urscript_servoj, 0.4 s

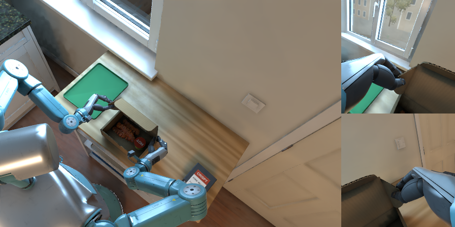R joints 83 34 -134 123 -15 -91 -166, 462 -132 172, 67 56 -48, 68 -73 10, 0, tips 16 39 124, 20 52 126, 4 51 124. L joints 69 43 -116 123 158 84 -1, 464 137 172, 67 -56 -48, -68 -72 -10, 0, tips 16 -37 124, 22 -50 125, 4 -49 124. Torso joints 454. Base. Camera 88 -298 1318, 41 15 -90, 60 -79 13
servoj([1.4496, 0.5857, -2.3417, 2.1426, -0.2664, -1.5801, -2.9059]) # right
rq_move(255) # right
set_thumb([0.016, 0.039, 0.124]) # right
set_index([0.020, 0.052, 0.126]) # right
set_middle([0.004, 0.051, 0.124]) # right
servoj([1.1989, 0.7488, -2.0270, 2.1430, 2.7584, 1.4683, -0.0167]) # left
rq_move(255) # left
set_thumb([0.016, -0.037, 0.124]) # left
set_index([0.022, -0.050, 0.125]) # left
set_middle([0.004, -0.049, 0.124]) # left
set_torso([0.454])
set_base([0.000, 0.000, 0.0000])

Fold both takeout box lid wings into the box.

servoj([1.2812, 0.3503, -2.1256, 2.0170, -0.0531, -1.9110, -2.8893]) # right
set_thumb([0.016, 0.052, 0.119]) # right
set_index([0.020, 0.039, 0.121]) # right
set_middle([0.004, 0.050, 0.124]) # right
servoj([0.9612, 0.4897, -1.7642, 2.0271, 2.7908, 1.8219, -0.0986]) # left
set_thumb([0.017, -0.053, 0.119]) # left
set_index([0.019, -0.038, 0.121]) # left
set_middle([0.004, -0.047, 0.124]) # left
